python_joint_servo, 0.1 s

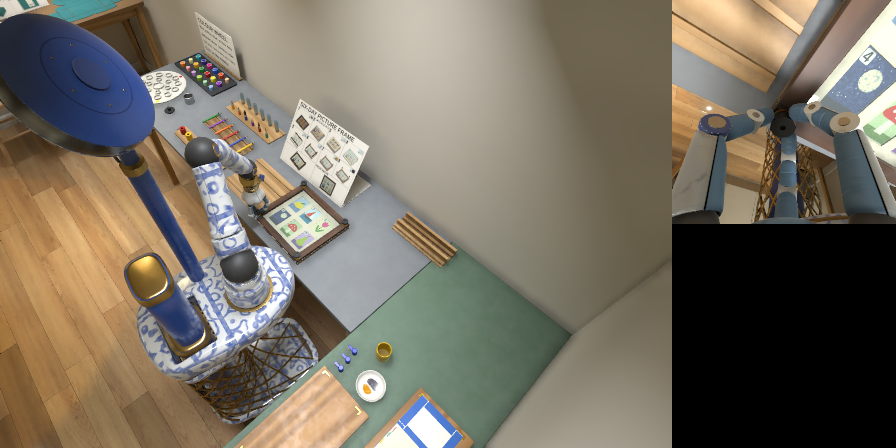R joints -81 40 -25 115 31 32 115, 266 358 873, -1 0 -100, 15 -99 0, 25, tips 0 -21 145, 18 4 145, -14 15 145. Torso joints 584. Base. Camera -55 -665 2186, 34 48 -81, 82 -57 0
arm.servo_j([-1.410, 0.691, -0.443, 2.013, 0.549, 0.560, 2.005])
arm.gripper.move(0.025)
arm.move_thumb(0.000, -0.021, 0.145)
arm.move_index(0.018, 0.004, 0.145)
arm.move_middle(-0.014, 0.015, 0.145)
torso.move(0.584)
base.move(0.000, 0.000, 0.000)

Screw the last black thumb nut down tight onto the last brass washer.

arm.servo_j([-1.404, 0.690, -0.435, 2.012, 0.540, 0.558, 1.982])
arm.gripper.move(0.030)
arm.move_thumb(0.000, -0.025, 0.146)
arm.move_index(0.021, 0.009, 0.145)
arm.move_middle(-0.020, 0.016, 0.146)
